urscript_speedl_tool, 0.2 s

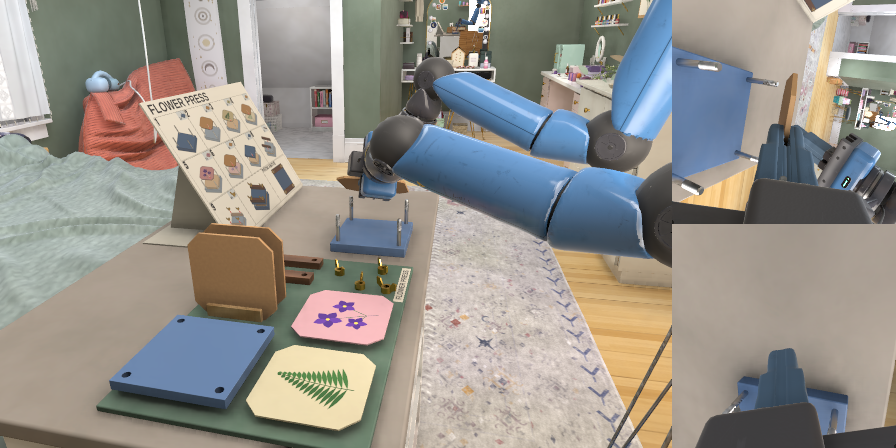R 113 282 976, -29 93 20, 95 31 -6, 0. L 49 227 810, -13 44 89, 12 -88 45, 3. Base. Camera 362, -1 36 93, 100 2 0

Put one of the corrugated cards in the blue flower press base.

speedl(in_tool([0.000, 0.000, 0.000, 0.00, 0.00, 0.00]), a=5) # right
rq_move(254) # right
speedl(in_tool([-0.003, -0.017, 0.009, 0.00, 0.00, 0.00]), a=5) # left
rq_move(254) # left
set_base([0.000, 0.000, 0.00])
